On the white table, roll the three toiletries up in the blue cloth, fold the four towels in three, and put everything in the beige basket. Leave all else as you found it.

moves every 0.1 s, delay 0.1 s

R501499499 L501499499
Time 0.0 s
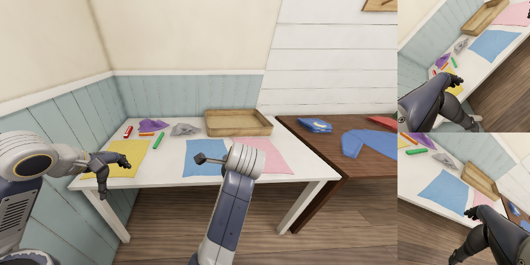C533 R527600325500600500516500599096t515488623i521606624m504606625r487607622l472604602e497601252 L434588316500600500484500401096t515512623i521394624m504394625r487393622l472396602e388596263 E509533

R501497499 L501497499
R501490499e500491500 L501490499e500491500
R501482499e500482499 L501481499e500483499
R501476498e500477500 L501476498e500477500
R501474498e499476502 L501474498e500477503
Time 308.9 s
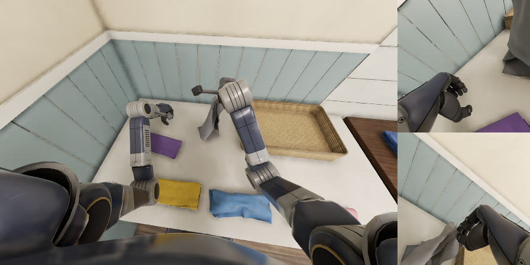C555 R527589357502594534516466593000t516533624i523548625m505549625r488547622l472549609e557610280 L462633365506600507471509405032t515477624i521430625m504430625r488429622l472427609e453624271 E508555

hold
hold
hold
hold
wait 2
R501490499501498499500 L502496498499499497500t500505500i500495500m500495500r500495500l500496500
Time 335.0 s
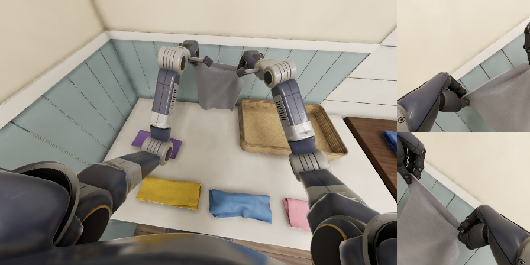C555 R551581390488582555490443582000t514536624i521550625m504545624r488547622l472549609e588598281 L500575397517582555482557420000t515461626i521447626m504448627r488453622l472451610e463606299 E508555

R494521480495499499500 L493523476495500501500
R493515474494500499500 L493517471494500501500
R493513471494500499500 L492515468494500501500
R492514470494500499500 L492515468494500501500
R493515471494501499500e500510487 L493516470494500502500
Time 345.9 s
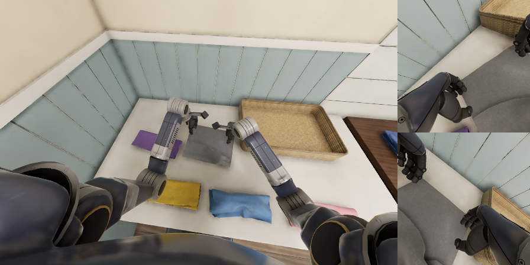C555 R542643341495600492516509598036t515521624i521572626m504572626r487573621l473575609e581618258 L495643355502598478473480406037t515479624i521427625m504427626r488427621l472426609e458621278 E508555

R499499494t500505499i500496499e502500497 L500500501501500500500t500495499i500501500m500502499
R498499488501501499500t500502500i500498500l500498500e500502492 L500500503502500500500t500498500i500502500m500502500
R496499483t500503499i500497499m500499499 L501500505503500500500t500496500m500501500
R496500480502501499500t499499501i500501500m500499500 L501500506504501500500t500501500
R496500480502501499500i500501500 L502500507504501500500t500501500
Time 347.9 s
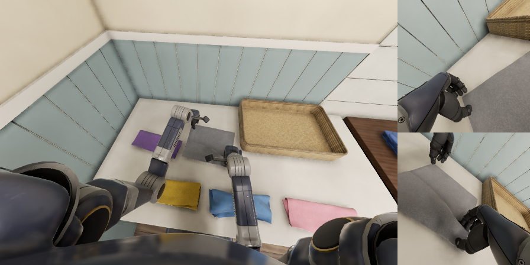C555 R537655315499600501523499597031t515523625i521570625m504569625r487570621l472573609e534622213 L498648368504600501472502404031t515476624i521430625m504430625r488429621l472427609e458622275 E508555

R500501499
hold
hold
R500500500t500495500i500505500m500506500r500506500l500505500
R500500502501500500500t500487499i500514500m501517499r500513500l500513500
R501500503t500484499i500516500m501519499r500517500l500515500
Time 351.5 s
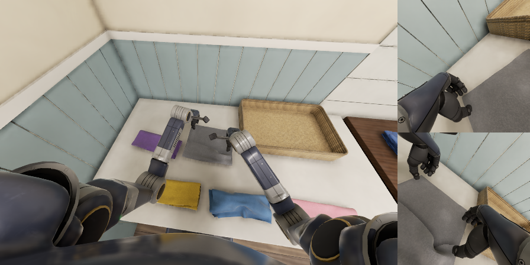C555 R541644334500600502519498598066t515506625i521587625m503587625r487588621l472590609e577623246 L498648368504600501472502404031t515476624i521430625m504430625r488429621l472427609e458622275 E508555

hold
hold
R499499498
hold
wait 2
R499500494500501500500t500505500i500493500m501493500r500493500l500494500
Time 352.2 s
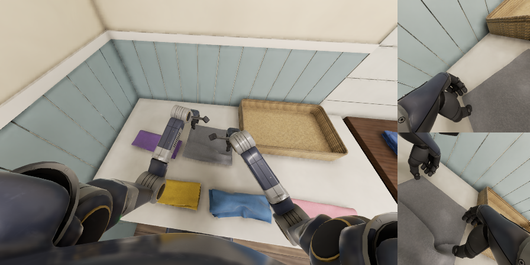C555 R541644334500600502519498598066t515506625i521587625m503587625r487588621l472590609e577623246 L498648368504600501472502404031t515476624i521430625m504430625r488429621l472427609e458622275 E508555

R497500489500503500500t500511500i500489500m501489500r500488500l500488500
R496501485500504500500t500511500i500495500m500494500r500494500
R496502482500505500500t500503500i500495500m500495500r500495500l500496500
R495503482500505500500t500503500e487505483
R496504484500505500500m500498500e486504483
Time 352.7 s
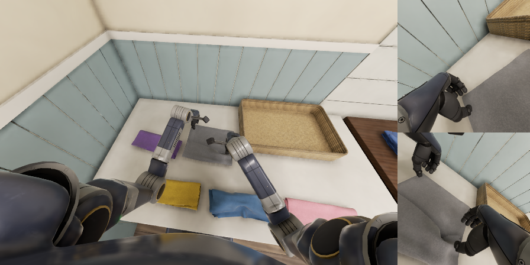C555 R539645327500600502526498596047t515516625i521577625m504578625r487578621l472579609e572625240 L498648368504600501472502404031t515476624i521430625m504430625r488429621l472427609e458622275 E508555

R497505486500505500500t501508499i500496500m500497500e481504482
R496507487500505500500t500501500i500499500m500499500
R496510488500505500500t500499500i500501500
R497512489500505500500m500501500e448499468
R498513491500504500500
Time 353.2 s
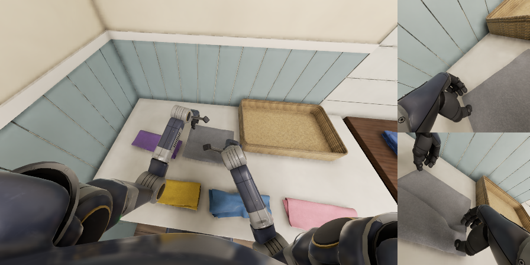C555 R537650321499600502536498593042t515519625i521575625m504575625r487577621l472579609e557628228 L498648368504600501472502404031t515476624i521430625m504430625r488429621l472427609e458622275 E508555

R498513493500503500500
R500511496
R501507498
R500503499
R500501499
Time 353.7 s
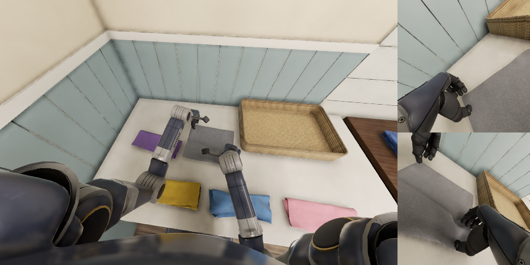C555 R537655318499600502539498592043t515518625i521576625m504576625r487577621l472579609e543626219 L498648368504600501472502404031t515476624i521430625m504430625r488429621l472427609e458622275 E508555

hold
hold
R501500500t500492500i500509500m500509500r500508500l500508500
R501500501t500484499i500517499m500518499r500514500l501511500
R501500502t500482499i500518499m500519499
R501500502t500492500i500513499m500514499
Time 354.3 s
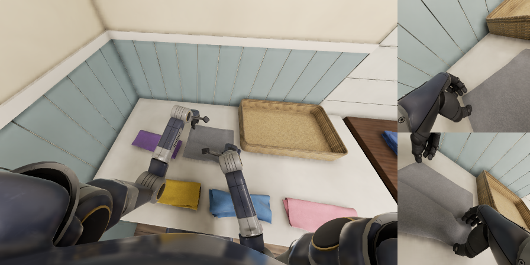C555 R537655319499600502539498592072t515504624i521591625m504591625r487589622l473589609e545626220 L498648368504600501472502404031t515476624i521430625m504430625r488429621l472427609e458622275 E508555

R502500502t500499500i500503500l500503499
R502500502500501500500i500496501
R501500502t500502500m499500500
R501500502i500496500m500498500
R501500501i500497500m500497501
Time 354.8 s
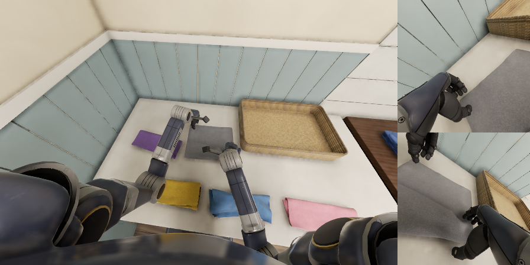C555 R538655321500600502540498592076t515503624i521592625m504596624r487590622l473592608e547627222 L498648368504600501472502404031t515476624i521430625m504430625r488429621l472427609e458622275 E508555

R502500501m500496501
Ri500498500m500497501
Rm500497500
Rm500497500
hold
Ri500501500
R500495499m500498500
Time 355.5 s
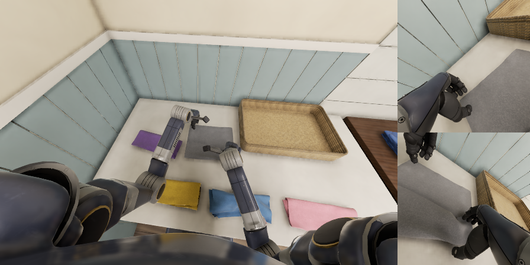C555 R538655322499600502540498592071t515504624i521588625m504591625r487590622l473592608e550627224 L498648368504600501472502404031t515476624i521430625m504430625r488429621l472427609e458622275 E508555

R500488499
R501484500500499500500e539501523
R501484501m500501500e539498526
R501488504500497500500e531496525
R502492508500495499500e525496523
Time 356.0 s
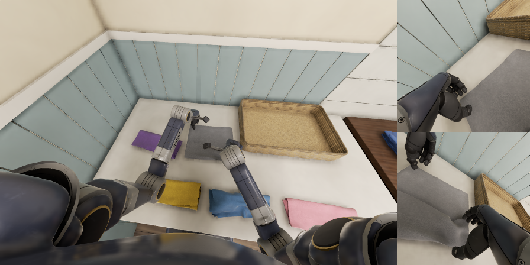C555 R538649322500600502538498592071t515504624i521589625m504589625r487590622l473592608e566627234 L498648368504600501472502404031t515476624i521430625m504430625r488429621l472427609e458622275 E508555

R503494513499495499500e522494525
R503495517499495499500e521492527
R504496521500494499500e519491528
R505497525500494499500e517490528
R505497527500495499500e515488528
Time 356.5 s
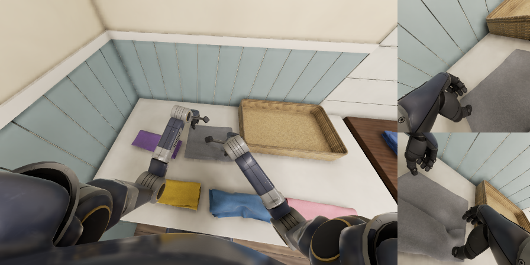C555 R540646331502600501529498596071t515504624i521589625m504590625r487590622l473592608e576624245 L498648368504600501472502404031t515476624i521430625m504430625r488429621l472427609e458622275 E508555

R506498526500496499500
R505499523500496499500
R504499518500497499500
R502499511
R501499503
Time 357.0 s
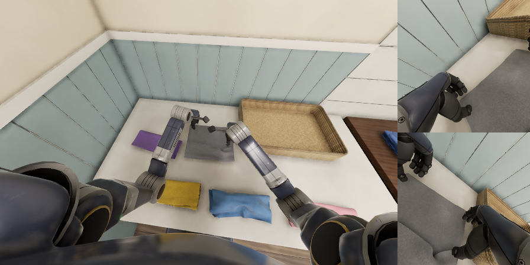C555 R543646344504600500522499598071t515504624i521589625m504590625r487590622l473592608e581618258 L498648368504600501472502404031t515476624i521430625m504430625r488429621l472427609e458622275 E508555

R500499499501500500500
hold
Rt500502500i500498500m500499500r500499500l500499501
R500500502500499500500t500510500i500490500m500491500r500491500l500488501
R501501506500498501500t500513500i500487500m500488500r500488500l500486501 L499501499500499500500
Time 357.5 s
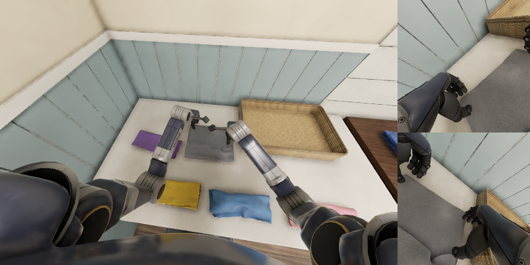C555 R543646345504600501521498598070t515504624i521589625m504590625r487590621l473592608e582618259 L498648368504600501472502404031t515476624i521430625m504430625r488429621l472427609e458622275 E508555

R502503509501497501500t500512500i500488500m500488500r500488500l500489500 L499501499500498499500
R502504511501496501500t500510500i500489500m500488500r500488500l500492499 L498501498500498499500
R502504513500496501500t500508500i500495500m500495500r500495500l500496500 L498501498500498499500
R502504514500496501500t500502500i500496500m500495500r500495500l500496500 L498502498500497499500
R502504514501496502500t500503500 L498502499500497499500
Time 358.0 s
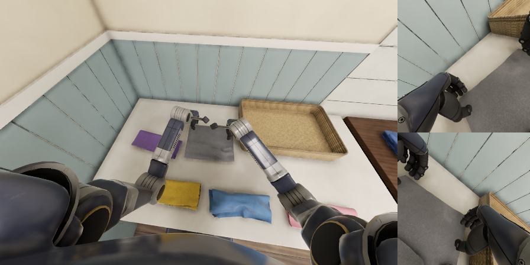C555 R544648351502600501515498599036t515521624i521571625m504573625r487573622l473574609e583616261 L497649368505600501475502403031t515476624i521430625m504430625r488429621l472427609e457623274 E508555

R503504514501496502500i500498500m500499500 L498501499500498499500
R503503513501496501500t501507499i500496500m500498500e506493509 L498501498500498499500
R502503511501496501500t500502500i500499500m500499500 L498501498500498499500
R502502509501497501500t500499500i500501500 L499501499
R501502506500498501500 L499501499500499500500
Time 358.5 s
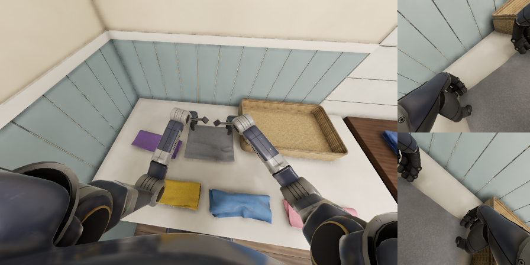C555 R546650360499600502507498600028t515526624i521568625m504570625r487571622l473572609e585613266 L496650367507600501479502402031t515476624i521430625m504430625r488429621l472427609e457623273 E508555

R500501504
R499499501501499500500 L499500498500499500500
hold
R500499498500500500500 L500499499
hold
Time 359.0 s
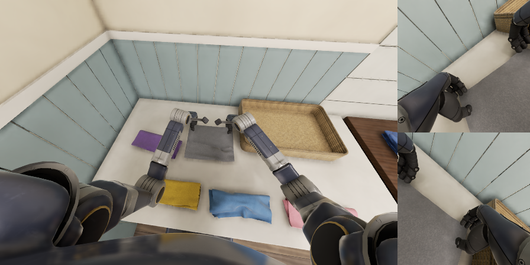C555 R546650361498600503505498600031t515524624i521570625m504570625r487571622l473572609e585612266 L496651367507600501481502402031t515476624i521430625m504430625r488429621l472427609e457623272 E508555

hold
R500503500 L500502499
R500508499 L500507499
R500510499 L500510499
R500510499 L499511499500500499500
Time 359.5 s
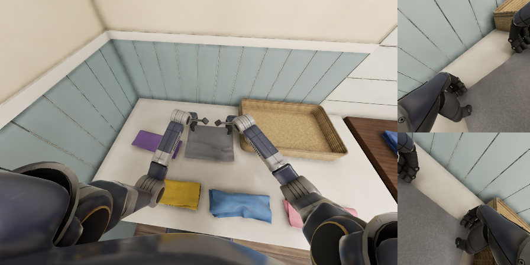C555 R546653361499600502505498600031t515524624i521570625m504570625r487571622l473572609e585613266 L496653367507600501481502402031t515476624i521430625m504430625r488429621l472427609e457624272 E508555

R499508499 L499507499
hold
L500500499
hold
hold
R500500499500501500500 L500500499
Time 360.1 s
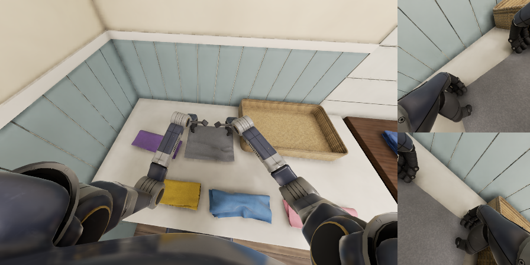C555 R546656361498600502505498600031t515524624i521570625m504570625r487571622l473572609e584613265 L496656367508600501481502402031t515476624i521430625m504430625r488429621l472427609e457624271 E508555

R500501499 L500502499500501501500
R500502499 L500504499
R500502499 L500504499
R499502499 L500504499
R499503499t500500501
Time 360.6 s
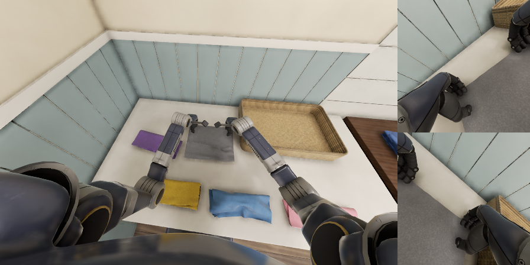C555 R546656362498600503506498600031t515524624i521570625m504570625r487571622l473572609e584614266 L496656368507600501480502402031t515476624i521430625m504431625r488429621l472427609e457624272 E508555

Rt501500501 Lm500499500
hold
Lt500500501
Rm500501500 Lm499498501
Rt501502500m500500501r500499500l500499500 Ll500501500
R500504499t501506500i500495500m500496500r500495500l500495500 L499505499t500494500i500504500m500504501r500504500l500505500
Rm500495500 L499506499500499499500
R500504500499499500500t500507500i500495500m500495500r500495500l500495500 Lt501493499i500504500m500505500r500504500l500505500
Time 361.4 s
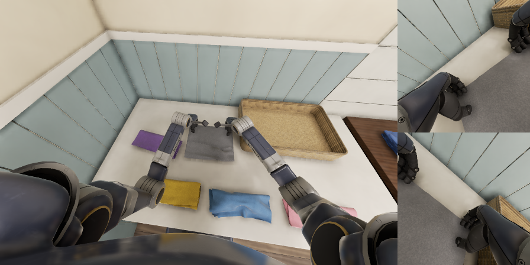C555 R546656362498600502506498600027t515526625i521567625m504568625r487568622l472569609e584614266 L496656368507600501480502402028t514475625i521432625m504432625r488431621l472430609e457624272 E508555

Rt500507499i500495500m500495500r500495500l500495500 L499505499t501498499i500504500m500505500r500504500l500505500
R500504500500500500500t500507499i500495500m500495500r500495500l500495500 Li500504500m500505500r500504500l500505500
Rt500507499i500495500m500495500r500495500l500495500 Li500504500m500505500r500504500l500505500
Ri500494500m500495500r500495500l500495500 Lt500501500i500504500m500505500r500504500l500505500
Rt501505500i500494500m500495500r500495500l500495500 L499504498i500504500m500504500r500504500l500505500
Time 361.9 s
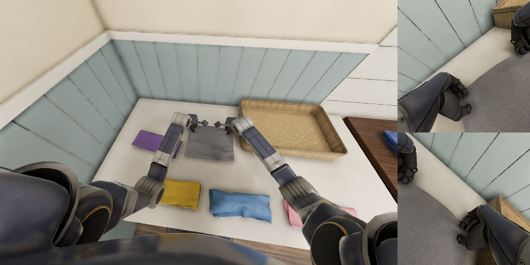C555 R546656362498600502505498600012t514533625i521560626m504560625r487559622l472561609e584613266 L496656368508600501481503402019t515474624i521439625m504440625r488438621l472439609e457624272 E508555

Rt501505500i500494500m500495500r500495500l500494500 Li500505500m500504500r500504500l500505500
Rt501506500i500493500m500495500r500495500l500494500 Li500505500m500504500r500504500l500505500
Rt500507499i500492499m500494499r500495500l500494500 Li500505500m500504500r500504500l500505500
R500504498t500508499i500497498m500494499r500494500l500494500 Li500505500m500504501r500504500l500505500
Rt500504499m500494500r500494500 L500505498i500505500m500504501r500505500l500505500
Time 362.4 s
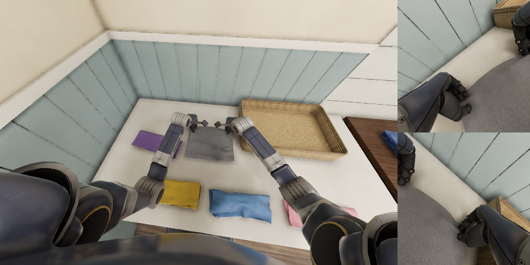C555 R546656362498600502505498600003t514535625i521554627m504553626r487552622l472553610e584613266 L496656368508600501481503402013t515474624i521445626m504446625r488444621l472446609e457624272 E508555

Ri500499499m500494500 Li500506499m500504500r500505500l500504500
Rt501507498i500496499m500498499 Li500506498m500504500r500505500
Rt501511497i499494499m500498498 Lt500496500i500502499m500499500r500505500
Rt502516495i499492497m501497497 Lt501492499i500502499m500499500r500504500
Lt501488498i500504499m500499500
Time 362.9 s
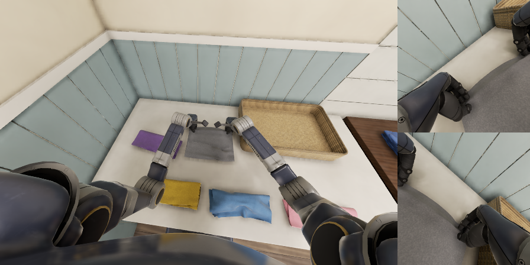C555 R546656362498600502505498600002t514536625i521555626m503552626r487547622l472549609e584613266 L496656368508600501481503402007t515473624i521451625m504451624r488451622l472451609e457624272 E508555

Lt501488497m500501500
Li499505499
Lt501490498m500502500
Li499505498
Lt501489498i500506498m500502500
R501502499t502518494i499490496 L499502499t501486496i499508497m500503499
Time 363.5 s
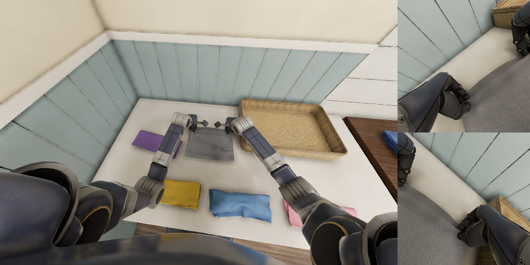C555 R546656362498600502505498600002t515537625i521555626m504553626r487547622l472549609e584613266 L496656368508600501481503402003t515469624i521451625m504452624r488453622l472451609e457624272 E508555

R501498498m500495498 L498498498499500501500t501485495m500504499
R501495498t502518494 L498494498t501484495i499509496
R501492498t502518494m500494497 L499491497
R500492498 L499491497
hold
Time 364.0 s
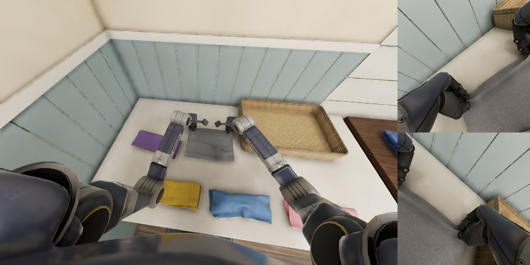C555 R546654361498600502505498600001t515538625i521555626m504553626r487547622l472549609e584613265 L496654366507600500481501402000t515468624i521451625m503453625r488453622l472451609e457624271 E508555

hold
hold
hold
hold
hold
Re492504498
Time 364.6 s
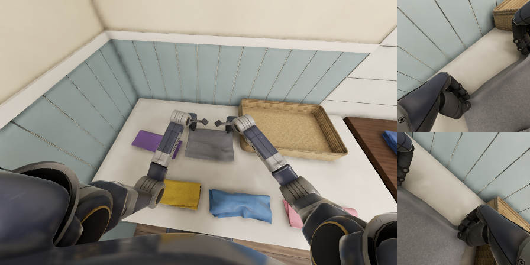C555 R546653361498600502505498600001t515538625i521555626m504553626r487547622l472549609e585613265 L496653366507600500481501402000t515467624i521451625m503453625r488453622l472451609e457624271 E508555

Re487507496
R500499499e489507496 L499499499
R500494497502501500500 L499495498501500500500
R499489495503501500500 L499489496502500499500
R499486493503500500500 L499485493503500499500
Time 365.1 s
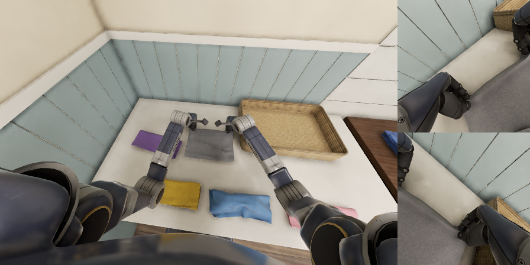C555 R546651360498600503506497600001t515538625i521555626m504553626r487547622l472549609e580617262 L495652366507600501481503402000t515467624i521451625m503453625r488453622l472451609e457624270 E508555

R499485491504500500500 L499485491504500499500
R498486489505500499500 L499486489504500499500
R498488488505500499500 L498487488505500499500
R498489487505500500500 L498489487505500499500
R498490485505500500500 L498490486505500499500
